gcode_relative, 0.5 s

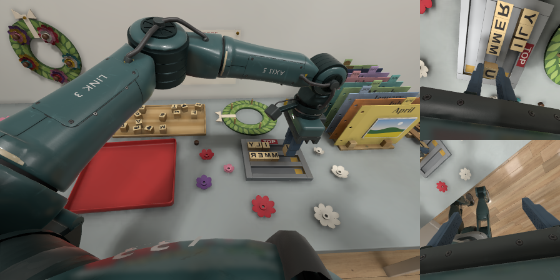R 318 -269 1135, 0 0 -100, 0 -100 0, 110. L 498 -49 861, 0 0 -100, 94 35 0, 23. Base. Head 21 46. Camera 105 29 1237, 65 25 -71, 36 -93 0

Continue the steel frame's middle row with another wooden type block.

T2 G91 G1 X-3.8 Y6.4 Z-26.5 A-0.9 B-0.4 C-0.2 S17.0
